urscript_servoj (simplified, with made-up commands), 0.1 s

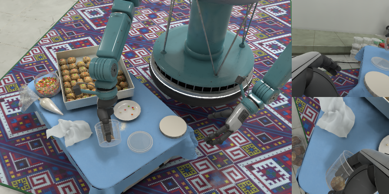R joints 34 4 -3 62 15 -53 147, 595 -218 87, 73 40 -56, -49 -27 -83, 31, tips 15 24 124, 21 69 125, 4 70 125. L joints 32 18 -65 42 27 28 61, 420 87 38, 3 -75 -66, -100 -4 0, 92, tips 15 7 124, 21 -100 125, 4 -100 125. Torso joints 24. Camera 1102 39 851, -67 -18 -72, -28 96 2
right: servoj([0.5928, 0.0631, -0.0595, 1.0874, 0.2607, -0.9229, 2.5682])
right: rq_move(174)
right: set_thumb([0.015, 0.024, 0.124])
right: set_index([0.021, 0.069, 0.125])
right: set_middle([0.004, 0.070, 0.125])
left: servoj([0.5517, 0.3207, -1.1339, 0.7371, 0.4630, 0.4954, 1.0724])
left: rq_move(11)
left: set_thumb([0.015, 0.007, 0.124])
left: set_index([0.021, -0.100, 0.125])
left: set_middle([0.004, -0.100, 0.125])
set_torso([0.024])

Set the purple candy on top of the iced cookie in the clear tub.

right: servoj([0.5634, 0.0325, 0.0000, 1.0901, 0.2331, -0.8182, 2.6490])
right: rq_move(213)
right: set_thumb([0.015, 0.031, 0.123])
right: set_index([0.021, 0.066, 0.124])
right: set_middle([0.004, 0.067, 0.125])
